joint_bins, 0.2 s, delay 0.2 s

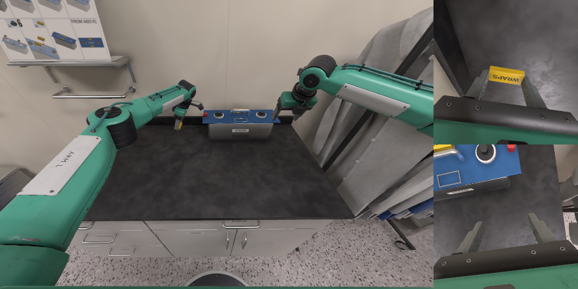R joints 103 52 -90 102 82 -84 50, 660 -280 224, 40 1 -92, 1 -100 0, 80. L joints 91 8 -99 34 78 -93 -69, 824 215 82, 4 35 -94, -100 10 -1, 59. Torso joints 586. Base. Head 0 41. Camera 141 -1 534, 75 0 -66, 0 -100 0

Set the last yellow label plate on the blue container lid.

128 128 128 128 128 128 128 186 134 129 131 137 128 124 117 131 128 128 128 128 128 128
